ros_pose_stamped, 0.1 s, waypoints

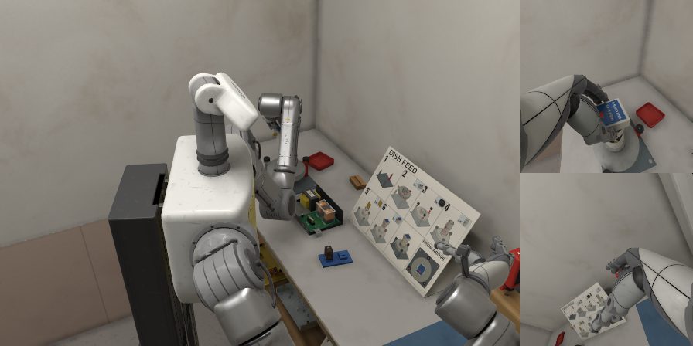R 578 -105 436, -7 97 -24, 99 4 -12, 104, tips 9 -10 133, 25 112 135, 7 113 135, -11 113 131. L 252 780 236, 39 15 -91, 37 -93 1, 50, tips 13 -18 134, 25 -84 135, 6 -84 135, -11 -47 60. Base. Camera 145 -897 1165, 0 83 -55, 100 -3 -4
right_pose: {position: {x: 0.5776, y: -0.1046, z: 0.4361}, orientation: {x: -0.570, y: -0.542, z: -0.394, w: 0.476}}
right_gripper: {position: 0.1037}
right_thumb: {thumb_x: 0.0088, thumb_y: -0.0100, thumb_z: 0.1331}
right_index: {index_x: 0.0249, index_y: 0.1122, index_z: 0.1349}
right_middle: {middle_x: 0.0065, middle_y: 0.1127, middle_z: 0.1353}
right_ring: {ring_x: -0.0114, ring_y: 0.1131, ring_z: 0.1313}
left_pose: {position: {x: 0.2515, y: 0.7805, z: 0.2359}, orientation: {x: -0.959, y: -0.183, z: -0.213, w: 0.038}}
left_gripper: {position: 0.0497}
left_thumb: {thumb_x: 0.0133, thumb_y: -0.0181, thumb_z: 0.1340}
left_index: {index_x: 0.0252, index_y: -0.0839, index_z: 0.1352}
left_middle: {middle_x: 0.0064, middle_y: -0.0842, middle_z: 0.1352}
left_ring: {ring_x: -0.0108, ring_y: -0.0468, ring_z: 0.0604}
base: {forward: 0.0000, left: 0.0000, turn_left: 0.000}

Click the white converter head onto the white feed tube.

right_pose: {position: {x: 0.5787, y: -0.1059, z: 0.4356}, orientation: {x: -0.570, y: -0.542, z: -0.394, w: 0.476}}
left_pose: {position: {x: 0.2515, y: 0.7805, z: 0.2139}, orientation: {x: -0.959, y: -0.184, z: -0.211, w: 0.041}}
left_gripper: {position: 0.0348}
left_thumb: {thumb_x: 0.0153, thumb_y: -0.0591, thumb_z: 0.1210}
left_index: {index_x: 0.0234, index_y: -0.0622, index_z: 0.1304}
left_middle: {middle_x: 0.0058, middle_y: -0.0623, middle_z: 0.1283}
base: {forward: 0.0006, left: -0.0005, turn_left: 0.000}
